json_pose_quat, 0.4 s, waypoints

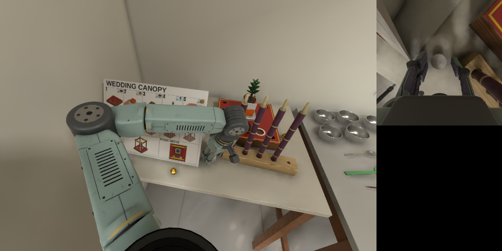R 592 -215 790, 23 6 -97, 26 -97 0, 54. Base. Head -14 44. Camera 235 -20 1345, 69 -18 -70, -25 -97 0
{"arm": {"position": [0.592, -0.215, 0.790], "rotation": [0.017, -0.984, -0.130, -0.119], "gripper": 0.054}, "base": [0.000, 0.000, 0.000], "head": [-0.249, 0.772]}

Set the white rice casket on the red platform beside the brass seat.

{"arm": {"position": [0.592, -0.215, 0.791], "rotation": [0.018, -0.984, -0.135, -0.118], "gripper": 0.025}}
